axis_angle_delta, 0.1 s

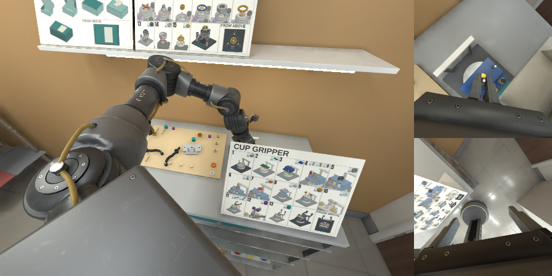R 525 -289 377, 0 0 -100, 0 -100 0, 110. L 600 254 109, 41 -20 -89, -44 -90 0, 9. Base. Head 44 44. Camera 106 56 644, 52 50 -69, 69 -73 0

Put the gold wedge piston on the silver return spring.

right position: 0.3 0.1 -0.1; rotation: -0.22 0.97 0.02 0.2
left position: 0.2 0.1 -0.2; gripper: 2.4
base: 0.0 0.0 0.0
